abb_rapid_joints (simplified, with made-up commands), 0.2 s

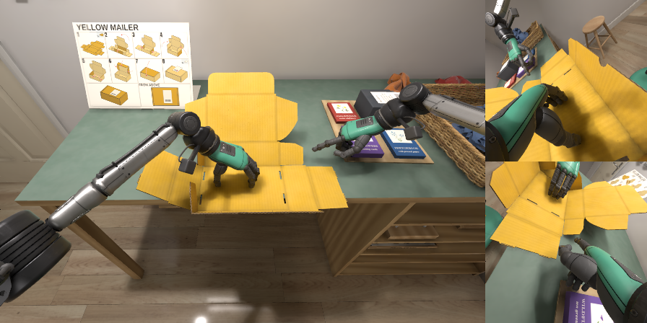R joints 82 46 -92 53 123 -66 -78, 582 -314 847, -3 -7 -100, 29 96 -8, 0, tips 48 85 80, 27 144 97, 6 37 109, -9 34 105, -27 40 100. L joints 50 25 -49 85 75 -74 -50, 492 22 837, 1 0 -100, -1 100 0, 75, tips 15 -1 125, 21 -92 125, 4 -90 125, -12 -93 122, -28 -93 108. Torso joints 265. Base. Head 0 41. Camera 126 0 1318, 68 0 -73, 0 -100 0
T_ROB_R: MoveAbsJ [82.4,46.3,-91.7,52.8,122.7,-65.8,-77.7], v10, fine, tool0;
T_ROB_R: g_MoveTo 0.0;
T_ROB_R: Set_thumb [47.7,85.2,80.1];
T_ROB_R: Set_index [26.8,143.7,96.7];
T_ROB_R: Set_middle [5.6,36.7,109.2];
T_ROB_R: Set_ring [-9.3,34.4,105.2];
T_ROB_R: Set_little [-27.1,39.8,100.3];
T_ROB_L: MoveAbsJ [49.5,24.8,-49.1,84.5,74.8,-74.2,-50.5], v10, fine, tool0;
T_ROB_L: g_MoveTo 74.6;
T_ROB_L: Set_thumb [14.9,-1.1,124.8];
T_ROB_L: Set_index [21.2,-91.5,125.5];
T_ROB_L: Set_middle [4.1,-89.8,124.7];
T_ROB_L: Set_ring [-12.4,-92.7,121.6];
T_ROB_L: Set_little [-27.6,-93.5,107.7];
Set_torso [264.7];
Set_base [0.0,0.0,0.0];
Set_head [0.0,41.3];

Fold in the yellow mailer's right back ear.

T_ROB_R: MoveAbsJ [80.9,37.9,-91.2,42.3,121.8,-66.7,-81.1], v300, fine, tool0;
T_ROB_R: Set_thumb [49.7,86.2,77.6];
T_ROB_R: Set_index [26.7,142.9,97.4];
T_ROB_R: Set_middle [5.7,28.3,99.7];
T_ROB_R: Set_ring [-8.4,26.3,96.2];
T_ROB_R: Set_little [-24.2,31.8,93.6];
T_ROB_L: MoveAbsJ [49.1,24.6,-49.5,83.4,74.7,-73.8,-51.3], v30, fine, tool0;
T_ROB_L: g_MoveTo 76.4;
T_ROB_L: Set_thumb [15.2,-2.7,125.1];
T_ROB_L: Set_index [21.1,-93.1,125.4];
T_ROB_L: Set_middle [4.1,-95.2,126.2];
T_ROB_L: Set_ring [-12.4,-92.8,121.6];
T_ROB_L: Set_little [-27.6,-93.5,107.8];
